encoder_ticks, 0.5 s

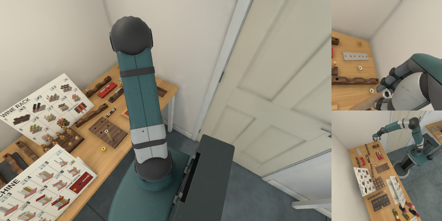R joints 54 33 94 15 0, 449 -503 358, 0 -1 -100, 60 -80 1, 8, tips 15 33 124, 24 57 126, 6 57 125. Torso joints 798. Base. Head -65 55. Camera -30 107 940, 24 -52 -82, -91 -42 0
2658,2418,3122,2223,2043,8,15,33,124,24,57,126,6,57,125,798,0,0,2048,1304,2671

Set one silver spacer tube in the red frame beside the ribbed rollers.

2660,2432,3138,2193,2041,0,17,47,120,22,49,123,6,50,122,798,0,0,2048,1304,2671
